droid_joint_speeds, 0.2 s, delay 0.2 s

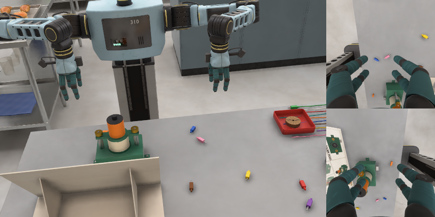R joints 117 54 -99 112 -71 95 57, 423 -200 271, 1 0 -100, -100 -1 -1, 70, tips 19 -43 131, 19 43 131, -19 43 131, -19 -43 131. L joints 112 75 -99 114 -80 99 39, 413 325 236, 0 0 -100, 100 0 0, 54, tips 19 35 131, 19 -35 131, -19 -35 131, -19 34 131. Torso joints 685. Base. Camera 1477 75 885, -82 3 -57, 8 99 -6

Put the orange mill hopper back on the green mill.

[0.00, 0.01, 0.00, 0.01, 0.00, 0.00, 0.00, 0.37, 0.000, 0.000, 0.000, 0.000, 0.000, 0.000, 0.000, 0.000, 0.000, 0.000, 0.000, 0.000, 0.00, 0.00, 0.00, 0.01, 0.00, 0.00, 0.01, 0.51, 0.000, 0.000, 0.000, 0.000, 0.000, 0.000, 0.000, 0.000, 0.000, 0.000, 0.000, 0.000, 0.000, 0.000, 0.000, 0.00]
